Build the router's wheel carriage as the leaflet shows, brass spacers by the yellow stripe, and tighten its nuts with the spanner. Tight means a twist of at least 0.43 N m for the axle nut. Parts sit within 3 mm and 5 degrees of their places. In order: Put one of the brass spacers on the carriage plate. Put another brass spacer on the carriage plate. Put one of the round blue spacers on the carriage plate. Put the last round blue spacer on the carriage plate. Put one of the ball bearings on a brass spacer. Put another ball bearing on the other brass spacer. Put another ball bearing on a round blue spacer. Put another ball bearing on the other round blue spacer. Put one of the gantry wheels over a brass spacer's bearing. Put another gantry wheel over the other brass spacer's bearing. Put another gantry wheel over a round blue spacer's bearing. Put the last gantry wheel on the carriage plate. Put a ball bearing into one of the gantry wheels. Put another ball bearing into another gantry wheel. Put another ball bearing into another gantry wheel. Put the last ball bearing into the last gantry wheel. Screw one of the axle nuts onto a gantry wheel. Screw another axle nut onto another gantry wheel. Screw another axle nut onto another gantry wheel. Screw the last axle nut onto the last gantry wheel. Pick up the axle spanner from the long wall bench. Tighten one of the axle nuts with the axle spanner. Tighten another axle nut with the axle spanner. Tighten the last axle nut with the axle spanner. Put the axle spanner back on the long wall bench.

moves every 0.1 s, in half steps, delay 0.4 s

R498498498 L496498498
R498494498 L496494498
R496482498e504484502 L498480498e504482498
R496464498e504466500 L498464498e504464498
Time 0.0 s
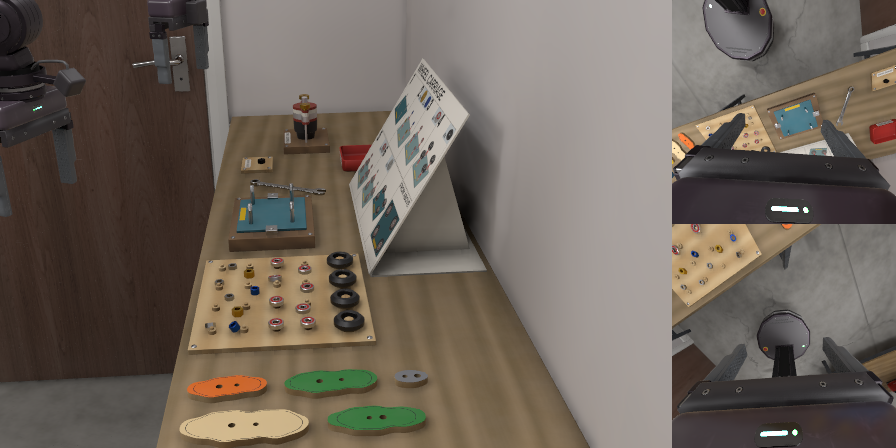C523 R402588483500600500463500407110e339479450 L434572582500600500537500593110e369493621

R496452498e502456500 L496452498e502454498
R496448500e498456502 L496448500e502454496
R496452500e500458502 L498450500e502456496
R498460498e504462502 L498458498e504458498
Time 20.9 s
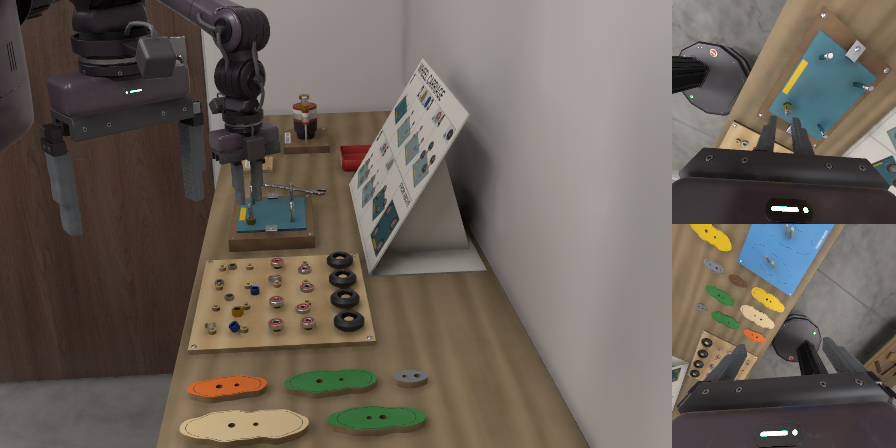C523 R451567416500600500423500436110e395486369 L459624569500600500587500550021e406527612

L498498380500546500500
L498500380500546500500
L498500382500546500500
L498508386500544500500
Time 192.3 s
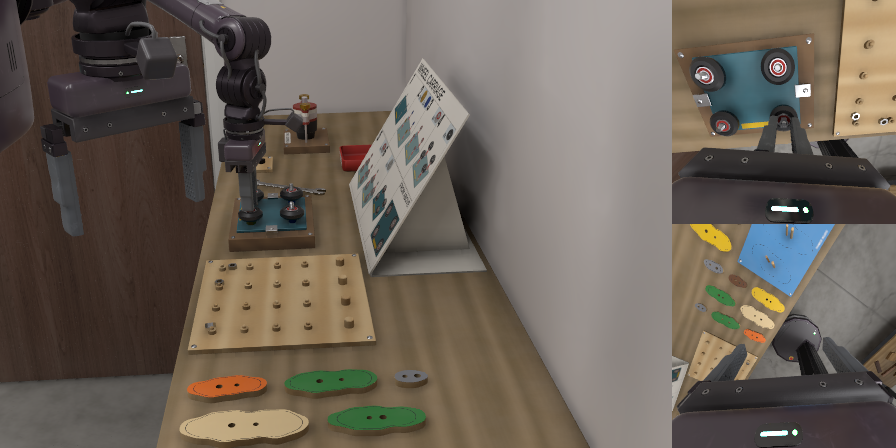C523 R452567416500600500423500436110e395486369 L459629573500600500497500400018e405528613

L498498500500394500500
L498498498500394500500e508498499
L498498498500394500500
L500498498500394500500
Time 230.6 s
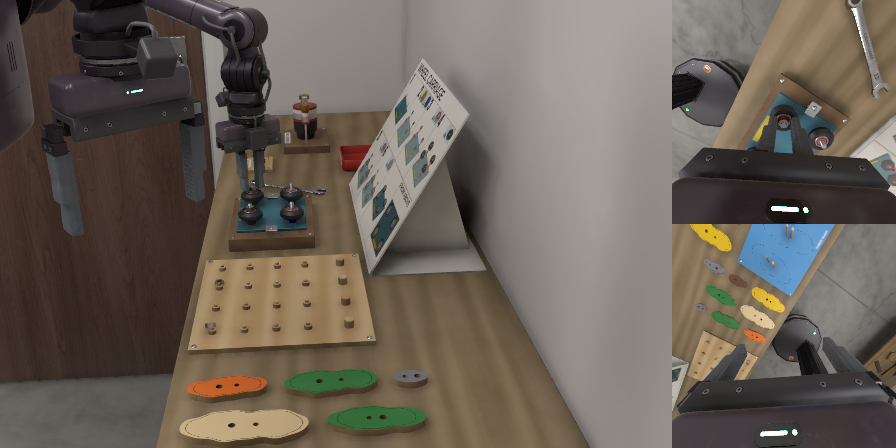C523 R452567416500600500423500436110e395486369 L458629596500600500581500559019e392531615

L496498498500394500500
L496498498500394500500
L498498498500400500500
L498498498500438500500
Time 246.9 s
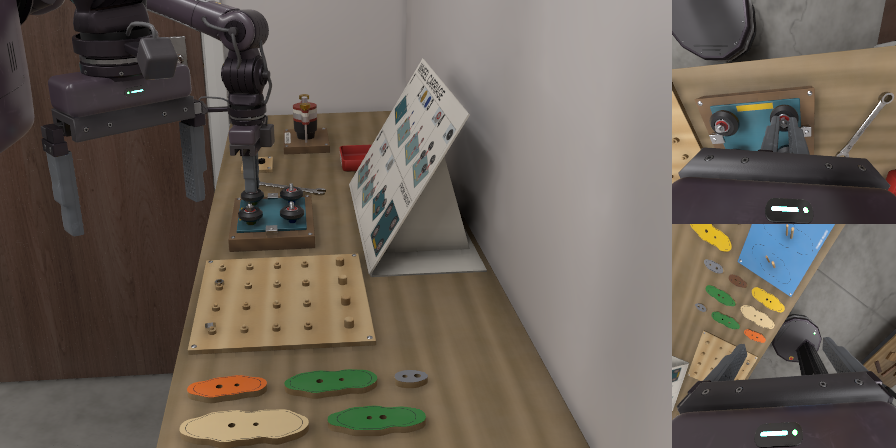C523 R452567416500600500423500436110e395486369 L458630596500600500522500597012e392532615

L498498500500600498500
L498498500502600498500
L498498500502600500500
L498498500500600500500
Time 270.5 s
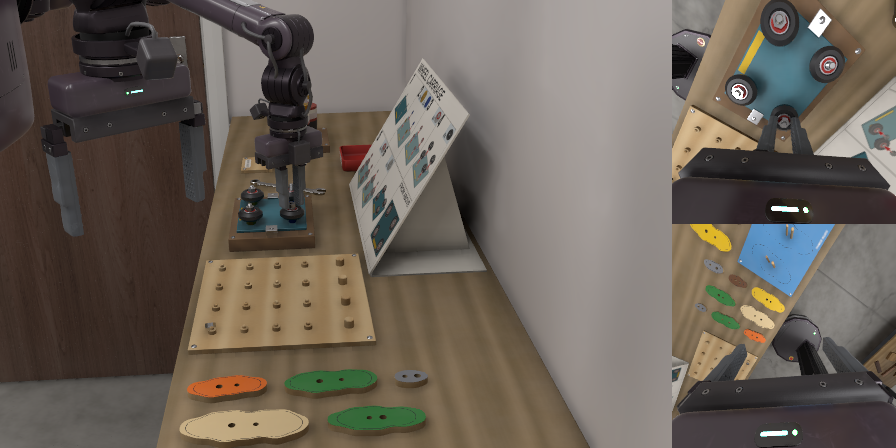C523 R452567416500600500423500436110e395485369 L477629574500600500577500564019e418532607

L498498500500394500500
L498498498500400500500
L498498498500438500500
hold
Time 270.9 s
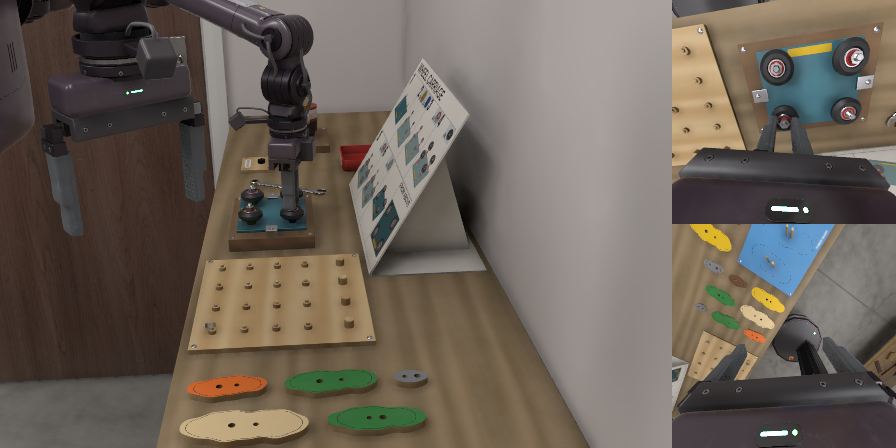C523 R452567416500600500423500436110e395486369 L477629574500600500507500600019e417533607

hold
L498498500500500500490
hold
hold
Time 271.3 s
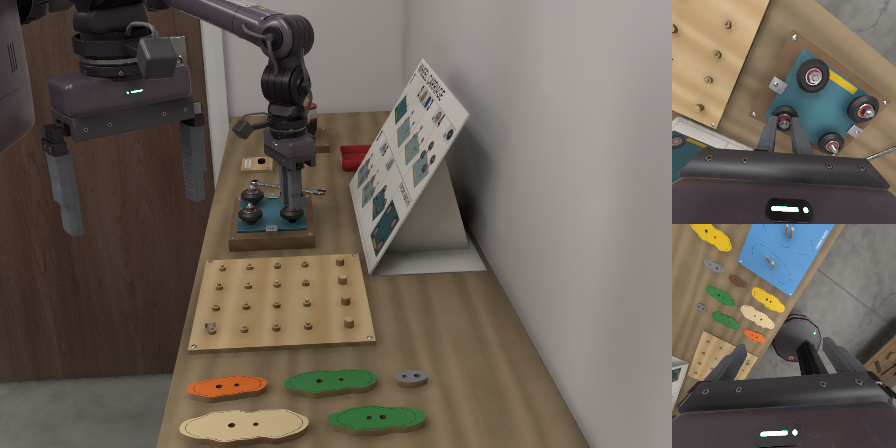C523 R452567416500600500423500436110e395486369 L477629574500600500451500587019e417534607

hold
hold
hold
hold
hold
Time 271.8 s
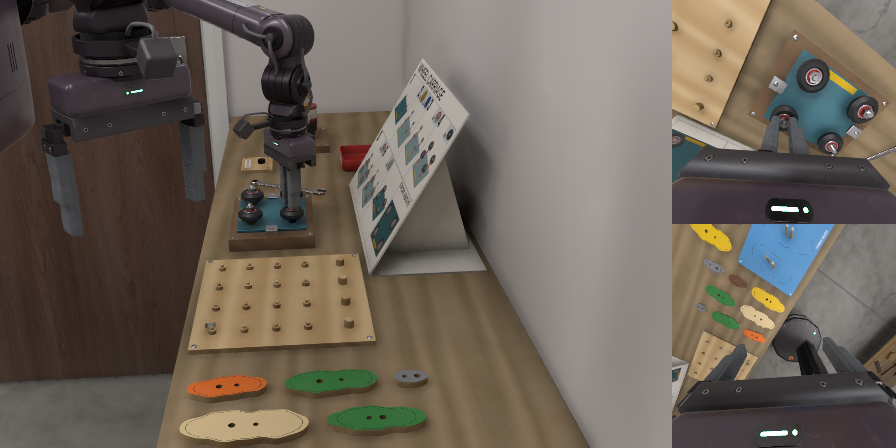C523 R452567416500600500423500436110e395486369 L477629574500600500451500587012e417534607

L498500498500544500500e506492498
L498500498500590500500
L498500498500606500500
L498500498500606500500
L498500498500606500500
L498500498500606500500e506490498
L498500498500606500500
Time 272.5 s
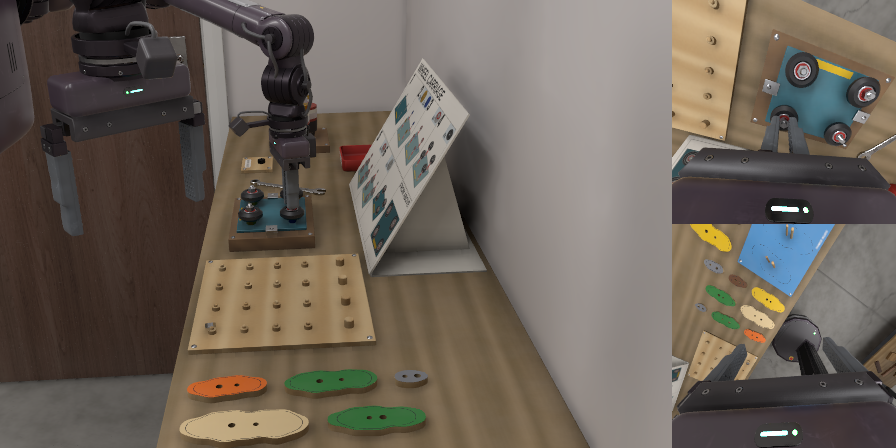C523 R452567416500600500423500436110e395485369 L477629574500600500482500598012e417533607

L498500498500608500500
L498500498500608500500
L498500498500606500500
L498500498500606500500e504492498
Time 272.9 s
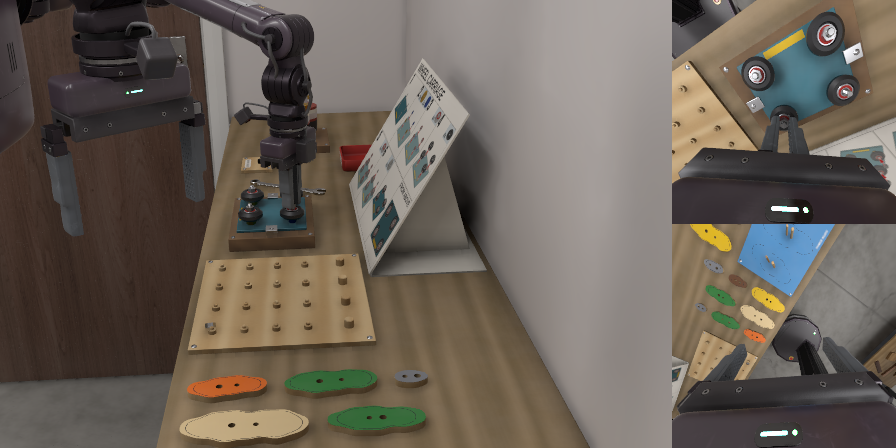C523 R452567416500600500423500436110e395486369 L477629574500600500558500581012e418532607

L498500498500606500500
L498500498500606500500
L498500498500606500500
L498500498500606500500e506490498
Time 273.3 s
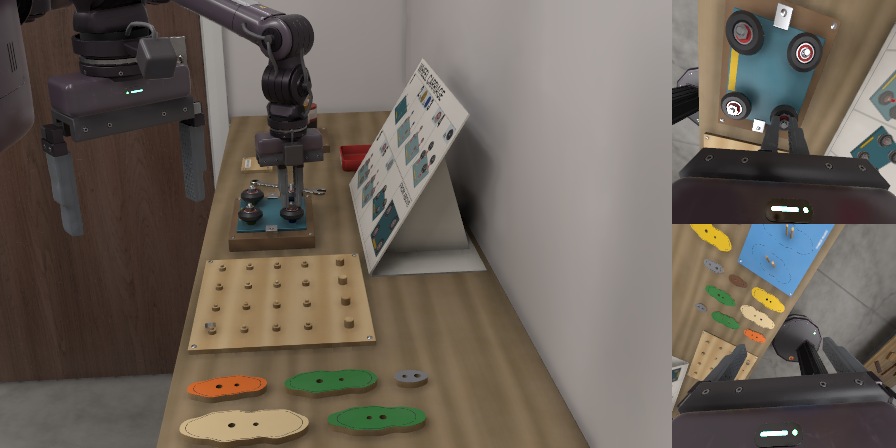C523 R452567416500600500423500436110e395485369 L477629574500600500599500514012e418531607

L498500498498606500500
L498498498498606500500
L496498498500606500500
L496500498500606498500e506490498
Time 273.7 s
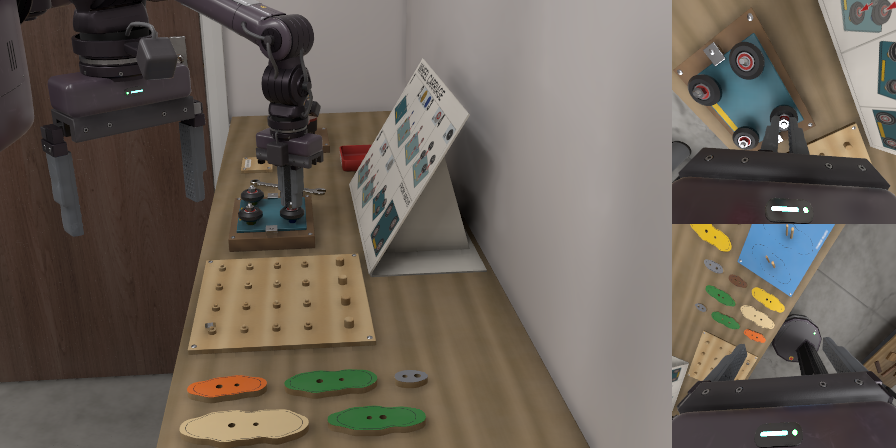C523 R452567416500600500423500436110e395485369 L477629574500600501579500438012e419530607

L496500498500606500500
L496500498500606500500
L496500498500606500500
L498500498500606500500
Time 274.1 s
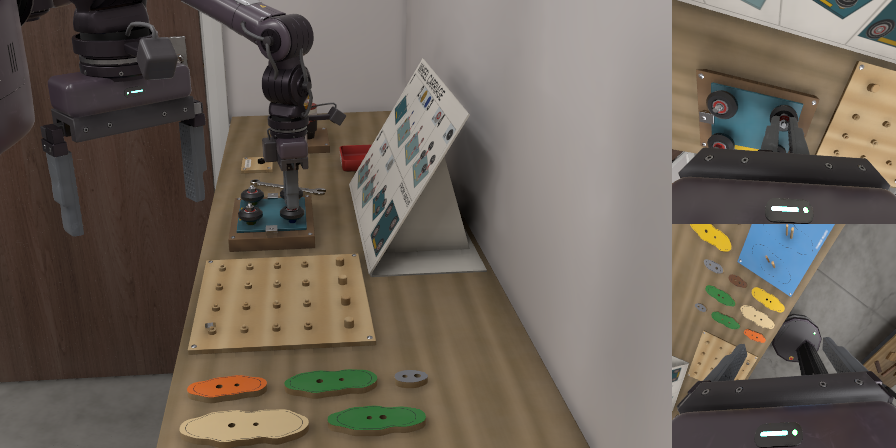C523 R452567416500600500423500436110e395486369 L477629574500600500510500400012e419528607

L498500498500606500500e510486493
L498498498500606500500
L498498498500600500507
L498498498500562500500
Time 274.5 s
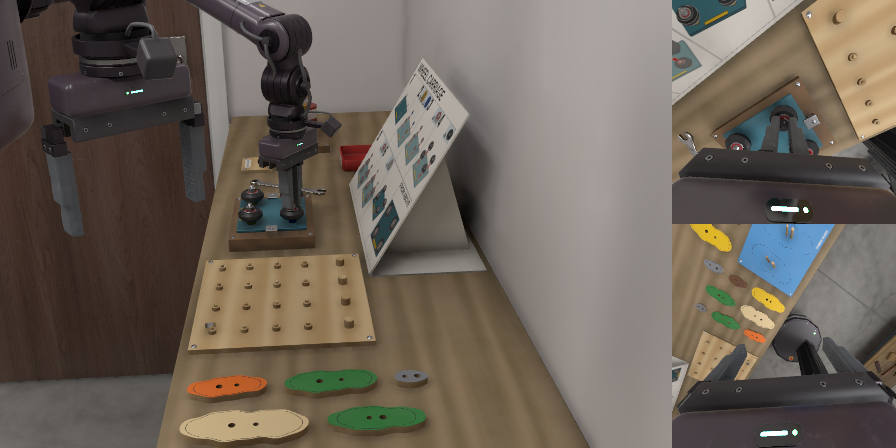C523 R452567416500600500423500436110e395485369 L477629574500600500435500424012e419527606

hold
hold
hold
L498498500500500500500
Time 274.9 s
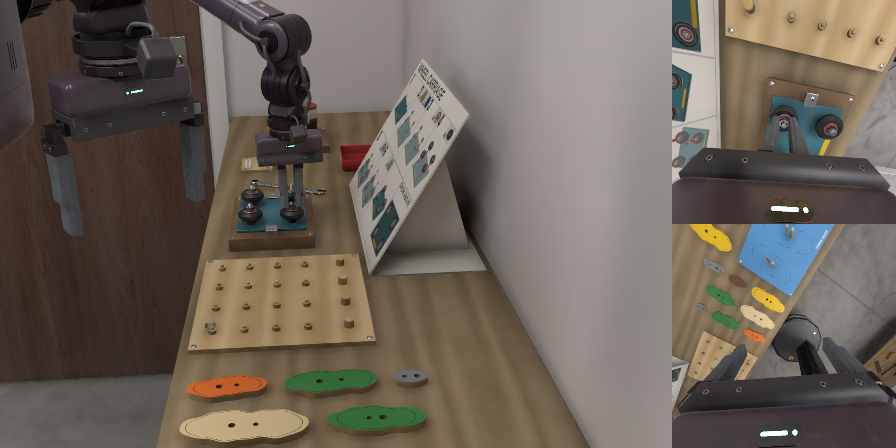C523 R452567416500600500423500436110e395485369 L477629574500600500400500492012e420524606

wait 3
L498498500500454500500
L498498500500410500500
L496500500500396500500
L496500498500394500500
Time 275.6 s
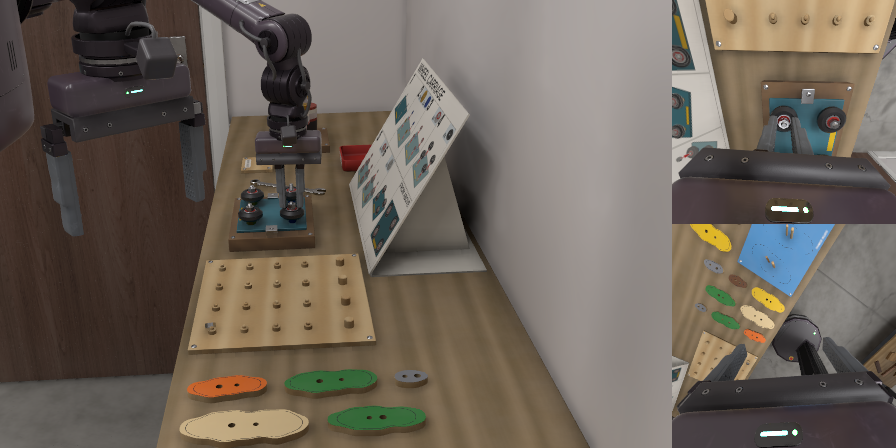C523 R452567416500600500423500436110e395485369 L477629573500600500400500502019e420524606

Re502498502 L498498498500394500500e506504498
L500498498500394500500
L498498498500394500500
L498498500500394500500
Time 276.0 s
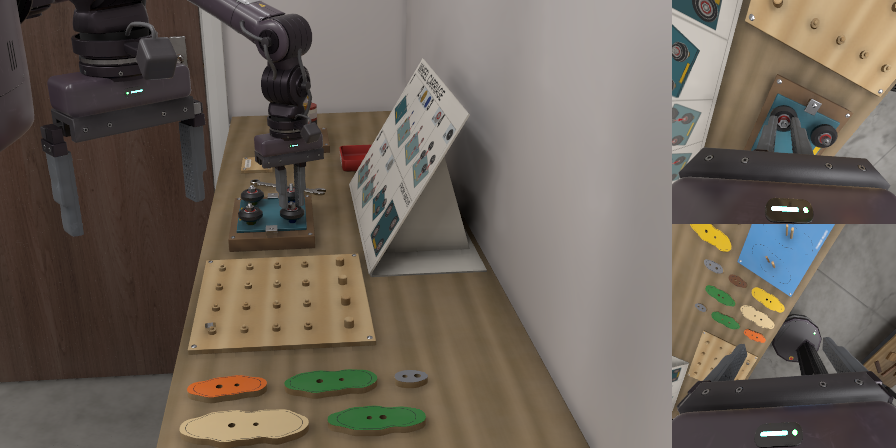C523 R452567416500600500423500436110e395485369 L477629574500600500413500451019e420526606

L498498500500394500500
L498500500500394500500e502502500
L498498500500394500500
L498496498500394500500
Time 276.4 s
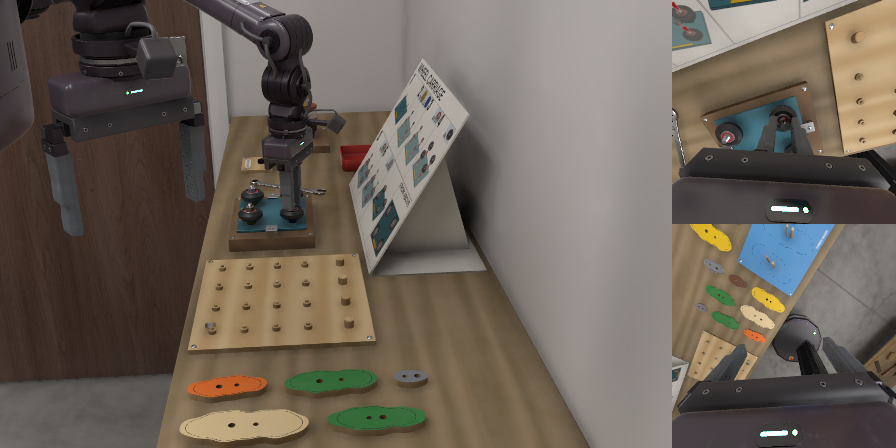C523 R452567416500600500423500436110e395485369 L477629573500600500476500403019e419527606

L496498498500394500500
L498500498502394500500
L498500500500394500500
L498498498500392500500e504502498
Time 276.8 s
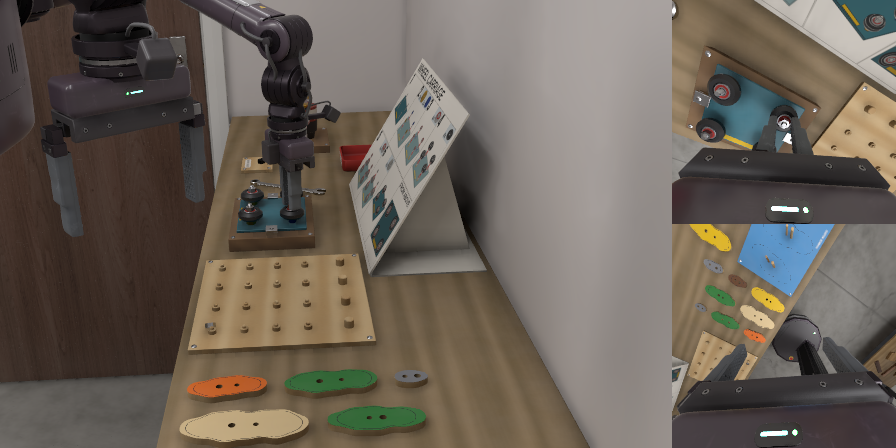C523 R452567416500600500423500436110e394486369 L477629574500600500553500415019e419529607

L498498500500392500500
L498498498500394500500
L498500500500394500500
L498498500500394500500
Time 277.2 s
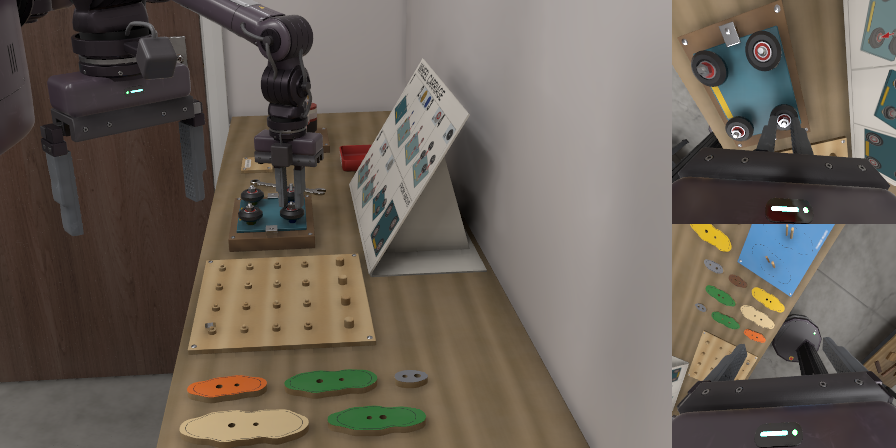C523 R452567416500600500423500436110e394486369 L477629574500600500598500479019e418531607

L498498498500394500500e504502498
L498498498500394500500
L498498498500394500500
L498498500500394500500
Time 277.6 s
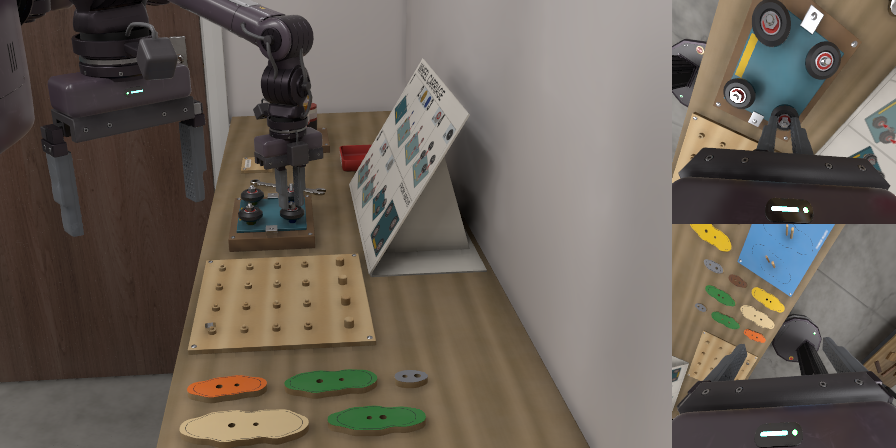C523 R452567416500600500423500436110e395485369 L477629574500600500582500557019e418532607

L498498500500394500500
L498498500500400500500e504502498
L498498498500438498500
hold
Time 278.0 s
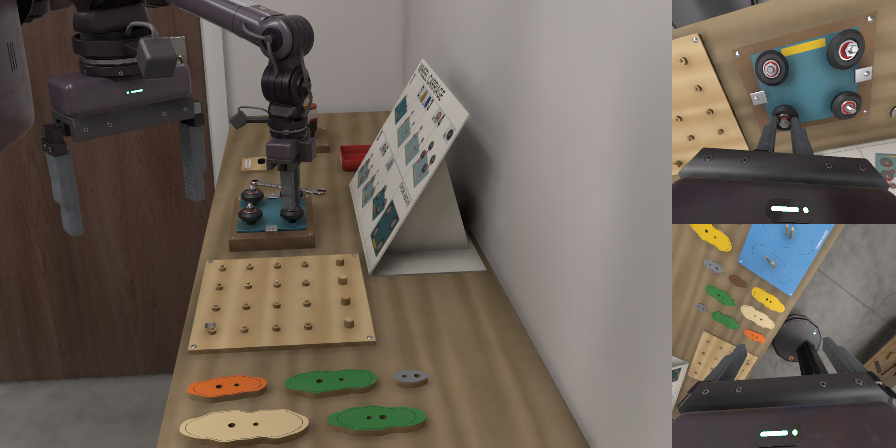C523 R452567416500600500423500436110e395485369 L477629573500600500516500599019e417533607

L498500500500498500500
L498498500500500500490
hold
hold
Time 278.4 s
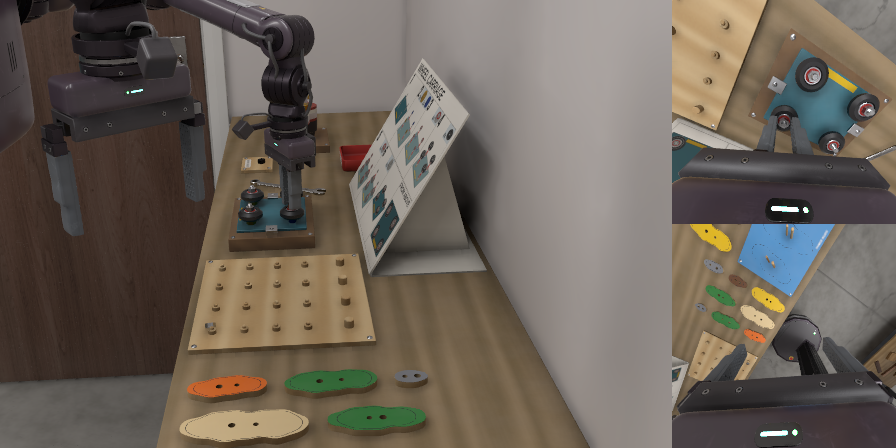C523 R452567416500600500423500436110e395485369 L477629574500600500452500587019e417534607

hold
hold
hold
hold
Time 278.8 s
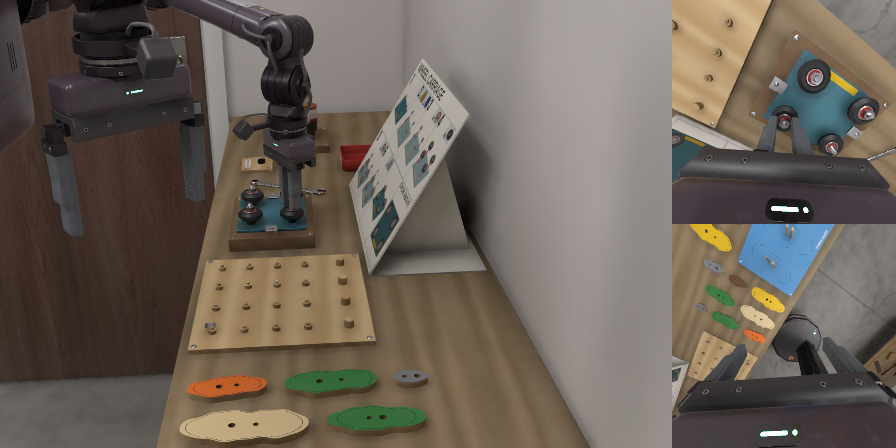C523 R452567416500600500423500436110e395485369 L477629574500600500450500587019e417534607

hold
L498500498500544500500
L498500498500590500500
L498500498500606500500
L498500498500606500500
L498500498500606500500e512488495
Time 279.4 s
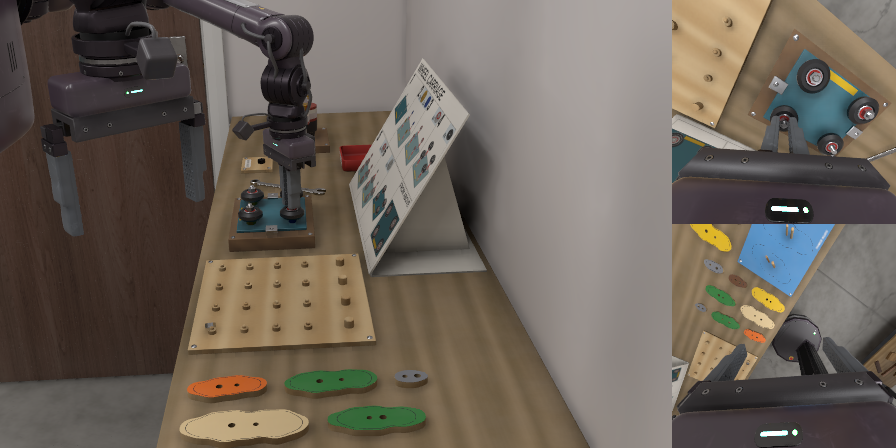C523 R452567416500600500423500436110e395485369 L477629574500600500450500587012e417534607

L498500498500606500500
L498500498500606500500
L498500498500606500500
L498500498500608500500
